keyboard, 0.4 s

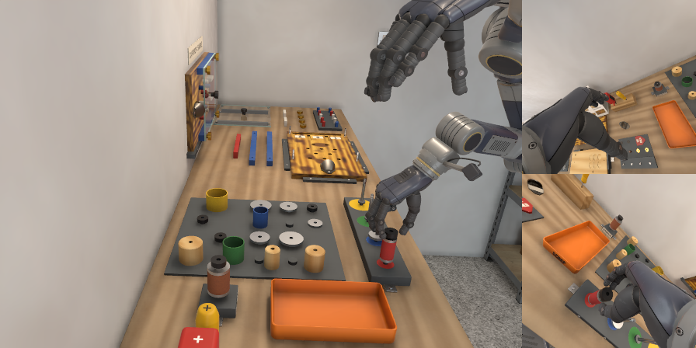R 293 471 784, 1 100 1, -99 1 -16, 34, tips 14 22 124, 24 71 125, 6 72 125, -10 41 60, -22 40 54. L 195 113 525, 0 100 0, 97 0 24, 96, tips 15 12 123, 21 -106 124, 4 -106 125, -13 -107 122, -28 -104 102. Base. Camera 574, 1 41 91, 100 -4 0

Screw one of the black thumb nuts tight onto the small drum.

R> a1 f1 w1 q41 ring 0 0 1 little -1 1 0 L> a1
